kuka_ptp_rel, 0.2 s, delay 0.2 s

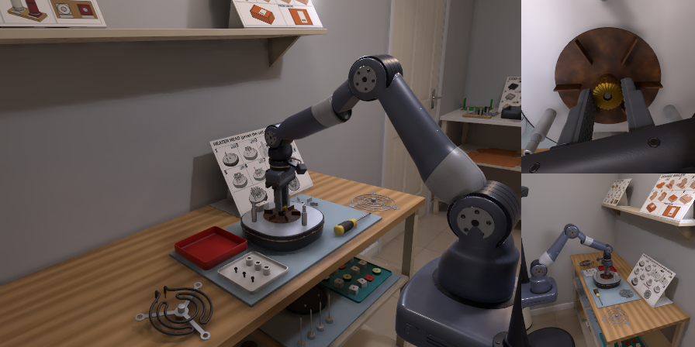R joints -1 48 66 0 65 167, 607 5 111, 1 -1 -100, -23 97 -1, 30. Torso joints 539. Base. Camera -108 803 571, 67 -67 -31, -72 -70 -5

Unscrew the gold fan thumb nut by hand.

PTP_REL {A1 -0.01, A2 0.01, A3 -0.01, A4 0.00, A5 -0.01, A6 -6.22}
GRIP(0.0)
